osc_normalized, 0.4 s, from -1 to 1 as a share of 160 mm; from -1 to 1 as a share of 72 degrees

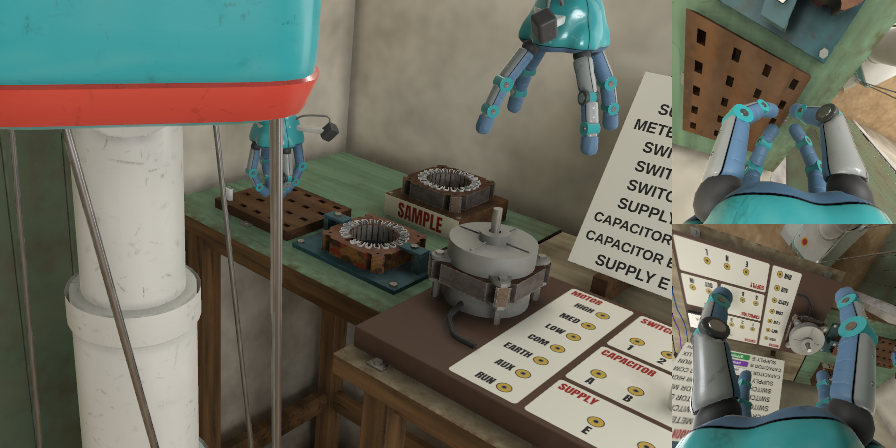R 419 -6 323, 0 0 -100, 0 100 0, 126, tips 0 -73 123, 72 0 123, 0 72 123, -72 0 123. L 247 477 74, 1 0 -100, 21 -98 0, 22, tips 0 17 123, 18 0 123, 0 -18 123, -18 0 123. Base. Camera -24 -689 534, 28 87 -40, 96 -28 6

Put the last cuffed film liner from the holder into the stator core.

[0.000, 0.000, 0.000, 0.000, 0.000, 0.000, -1.00, 0.000, 0.000, 0.000, 0.000, 0.000, 0.000, 0.000, 0.000, 0.000, 0.000, 0.000, 0.000, -0.303, 0.518, -0.036, -0.002, -0.006, 0.211, 0.69, 0.000, -0.007, 0.000, -0.006, 0.000, 0.001, 0.000, 0.007, 0.000, 0.000, 0.000, 0.000, 0.000, 0.000, 0.000]
